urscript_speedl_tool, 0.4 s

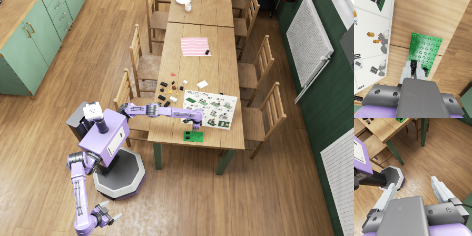R -300 1348 268, 41 77 49, 77 0 -64, 94. L 207 1605 946, -1 100 1, -5 1 -100, 14. Base. Camera 2431, 3 84 55, 100 -4 0

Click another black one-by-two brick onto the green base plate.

speedl(in_tool([0.000, 0.000, 0.000, 0.00, 0.00, 0.00]), a=5) # right
rq_move(0) # right
speedl(in_tool([0.008, 0.004, 0.029, 0.00, 0.00, 0.00]), a=5) # left
rq_move(254) # left
set_base([0.000, 0.000, 0.000])
